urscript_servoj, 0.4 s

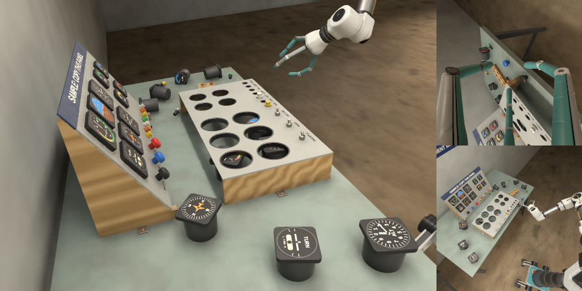R joints 36 81 -81 107 11 -72 -12, 465 -675 926, 34 -70 -63, 39 71 -58, 81, tips 0 -49 199, 40 23 199, -40 23 199. Torso joints 485. Base. Camera 1249 390 1392, -35 -78 -53, -89 45 -8
servoj([0.6281, 1.4202, -1.4103, 1.8686, 0.1953, -1.2560, -0.2166])
rq_move(137)
set_thumb([0.000, -0.049, 0.199])
set_index([0.040, 0.023, 0.199])
set_middle([-0.040, 0.023, 0.199])
set_torso([0.485])
set_base([0.000, 0.000, 0.0000])

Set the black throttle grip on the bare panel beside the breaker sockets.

servoj([0.6346, 1.4542, -1.3517, 1.8387, 0.3478, -1.1017, -0.0126])
rq_move(143)
set_thumb([0.000, -0.045, 0.199])
set_index([0.036, 0.021, 0.199])
set_middle([-0.037, 0.021, 0.200])
set_base([0.000, 0.000, -0.0003])
